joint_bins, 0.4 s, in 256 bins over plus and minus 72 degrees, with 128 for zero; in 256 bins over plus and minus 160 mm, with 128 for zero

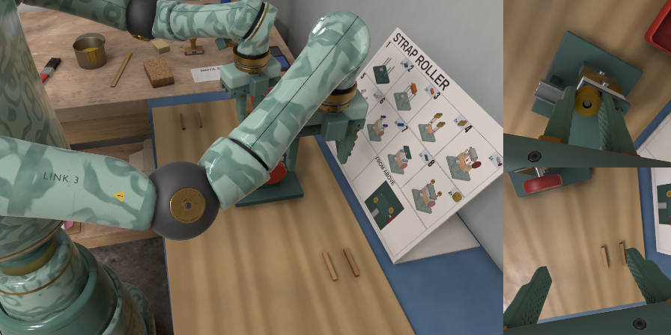R joints 69 10 -40 67 158 156 58, 568 -145 210, 0 0 -100, 100 -1 0, 80. L joints 63 12 -55 81 108 -140 -148, 505 73 146, 0 0 -100, 97 25 0, 25. Torso joints 421. Base. Camera 330 -609 686, 19 69 -70, 97 -23 3

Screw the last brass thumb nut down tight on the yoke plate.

128 128 128 128 128 128 128 186 128 128 128 128 128 128 127 91 128 128 128 128
